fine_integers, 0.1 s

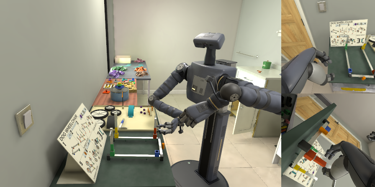R 441 16 903, 90 -44 -1, 44 90 -4, 30, tips 13 24 124, 24 69 125, 7 68 125, -10 41 63, -21 40 57. L 511 330 1127, -5 -50 -87, -100 9 0, 28, tips 15 -25 125, 24 -69 126, 6 -68 125, -10 -40 66, -21 -39 59. Base. Camera 1028 875 1523, -44 -83 -35, -89 46 1
44063,1611,90289,3306,15622,-3924,2963,1338,2392,12393,2351,6877,12498,659,6832,12508,-1010,4066,6275,-2147,3954,5661,51084,33034,112661,18290,-20032,4853,2826,1494,-2507,12457,2405,-6869,12594,597,-6795,12538,-974,-4049,6641,-2096,-3881,5922,0,0,0

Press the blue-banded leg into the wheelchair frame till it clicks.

42689,2273,90378,3302,15616,-3940,2923,1389,2451,12405,2348,6896,12496,658,6843,12507,-1010,4066,6475,-2191,4007,5778,51060,33055,112665,18289,-20033,4858,2831,1509,-2515,12459,2445,-6916,12590,600,-6803,12538,-980,-4056,6590,-2070,-3872,5913,-4,0,-2
